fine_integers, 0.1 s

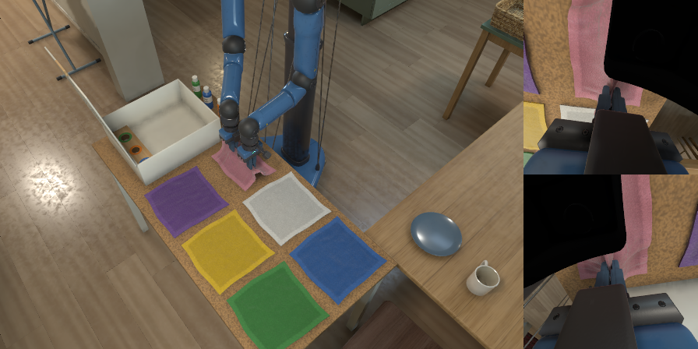R 380 138 63, 0 1 -100, 100 1 0, 7. L 378 260 62, 0 0 -100, -100 -1 0, 7. Base. Camera 967 1124 1408, -35 -48 -81, -78 62 -2
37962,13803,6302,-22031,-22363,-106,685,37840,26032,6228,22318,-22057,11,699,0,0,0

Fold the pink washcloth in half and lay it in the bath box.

37993,13711,9270,-22046,-22383,-40,511,37857,26140,9296,22343,-22038,-25,448,10,5,1
